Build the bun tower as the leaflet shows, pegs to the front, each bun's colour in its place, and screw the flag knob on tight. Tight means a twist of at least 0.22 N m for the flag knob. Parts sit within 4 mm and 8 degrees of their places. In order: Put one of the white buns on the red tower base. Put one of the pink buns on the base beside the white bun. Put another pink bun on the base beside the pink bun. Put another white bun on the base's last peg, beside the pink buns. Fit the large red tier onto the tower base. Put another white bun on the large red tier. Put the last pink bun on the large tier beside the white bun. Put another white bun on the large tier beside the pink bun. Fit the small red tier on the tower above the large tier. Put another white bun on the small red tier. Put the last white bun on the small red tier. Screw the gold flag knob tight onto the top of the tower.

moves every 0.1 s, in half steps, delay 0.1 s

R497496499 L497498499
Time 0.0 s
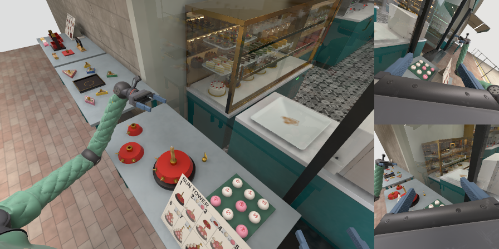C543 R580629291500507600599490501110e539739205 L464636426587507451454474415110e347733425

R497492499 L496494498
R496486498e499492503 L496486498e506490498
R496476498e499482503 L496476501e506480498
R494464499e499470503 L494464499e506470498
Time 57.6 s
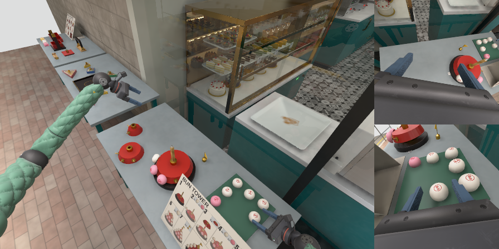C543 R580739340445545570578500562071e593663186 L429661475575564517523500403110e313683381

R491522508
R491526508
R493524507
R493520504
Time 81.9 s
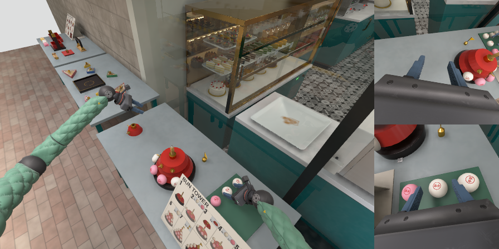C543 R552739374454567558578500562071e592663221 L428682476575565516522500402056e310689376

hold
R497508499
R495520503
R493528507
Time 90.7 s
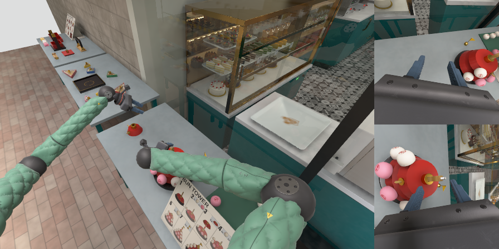C543 R477689401524567570544428554067e562611294 L428682476575564517522500403056e310689376

R587466457493478519500
R590474455492480520500e577490392
R590488450487480520505e566488394
R586504448485482522500e557490398
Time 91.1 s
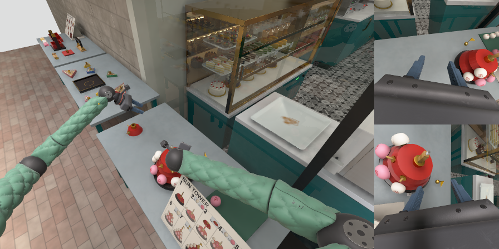C543 R496684391502574568544439565072e581608268 L428682476575564517522500403056e310689376

R583516445484482523500
R582528443479484523500
R578540441478484524500
R572554443480486525500
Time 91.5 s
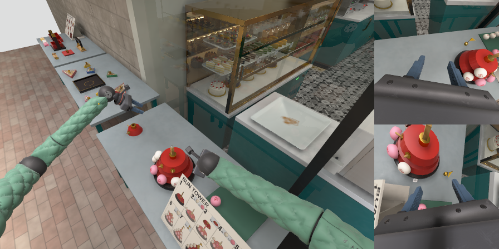C543 R514691379481581556545457578072e590608247 L428682476575564517522500403056e310690376

R566562444482488527500e522546447
R558572447483490528500
R552578451484490530500
R545584456487492530500
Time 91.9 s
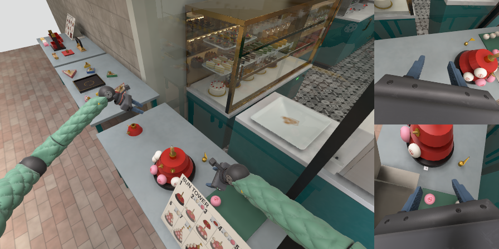C543 R527707368460581543545477586072e595620234 L428682476575564517522500403056e310690376

R539584465489496531500
R531586470491500530500
R522584478494500528500e494590494
R514572486495500522500
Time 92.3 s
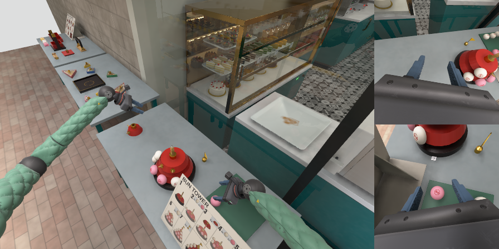C543 R534726362442573537547493588072e596640227 L428682476575564517522500403056e310690376

R509562492497502517500
R503552493499502513500
R501540497500502507500
R499520498499502503500
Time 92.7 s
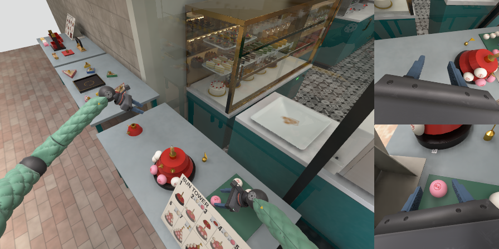C543 R535738361435567536548499587072e594651226 L428682476575564517522500403056e310690376

hold
hold
hold
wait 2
R497508499
